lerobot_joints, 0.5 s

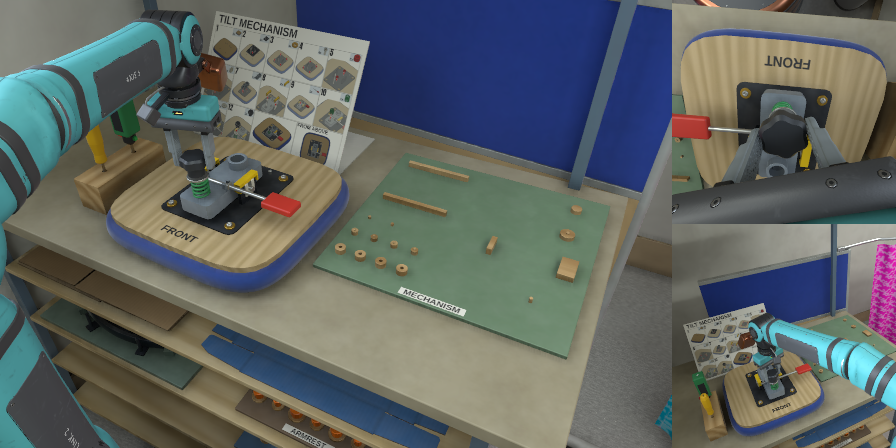R joints 24 -10 108 0 82 2, 512 -196 178, 0 0 -100, 43 90 0, 51. Base. Camera -415 -235 739, 76 -18 -63, -25 -97 -1
{"j1.pos": 23.5, "j2.pos": -10.2, "j3.pos": 108.0, "j4.pos": 0.0, "j5.pos": 81.9, "j6.pos": 2.1, "grip.pos": 46, "forward.pos": 0.0, "left.pos": 0.0, "turn_left.pos": 0.0}

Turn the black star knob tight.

{"j1.pos": 23.4, "j2.pos": -10.2, "j3.pos": 108.1, "j4.pos": -0.1, "j5.pos": 82.0, "j6.pos": 77.1, "grip.pos": 43, "forward.pos": -0.1, "left.pos": 0.0, "turn_left.pos": 0.0}
